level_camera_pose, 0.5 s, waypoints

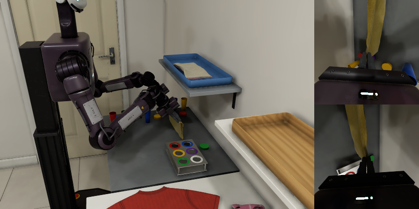R 107 658 1232, 57 81 13, 79 -59 17, 2. L 63 658 1432, 57 81 13, -79 59 -17, 3. Base. Camera 797, 0 42 91, 100 1 0
R527665558557581513579441517002 L516665608557581513421559483003 B500500500

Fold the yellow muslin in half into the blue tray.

R514650552558581513579441517002 L503650602558580513421559483006
